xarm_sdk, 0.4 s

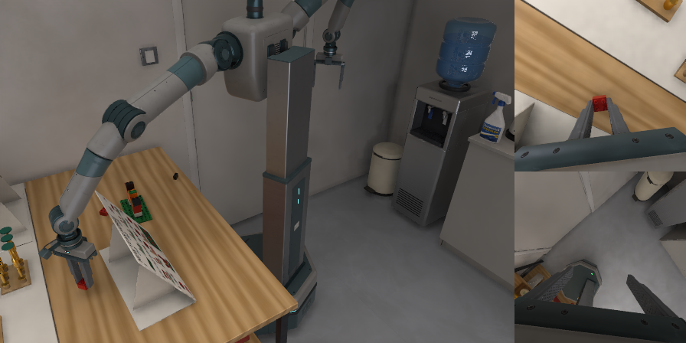R -44 -537 327, 0 0 -100, -95 -31 0, 128. L 139 883 53, 0 0 -100, 97 25 0, 30. Base. Camera -821 1315 1030, 46 -71 -53, -84 -55 0
right.set_servo_cartesian([-43.9, -536.5, 326.6, -179.7, -0.1, -72.1])
right.set_gripper_position(850)
left.set_servo_cartesian([139.3, 883.2, 53.1, 179.8, -0.2, 104.4])
left.set_gripper_position(202)
base.move(0.0, 0.0, 0.0)

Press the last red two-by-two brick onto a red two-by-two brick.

right.set_servo_cartesian([-43.2, -536.7, 326.6, -179.8, 0.0, -72.1])
left.set_servo_cartesian([238.1, 845.1, 91.1, 179.7, 0.2, 81.5])
left.set_gripper_position(0)
base.move(-0.1, 0.1, 0.0)
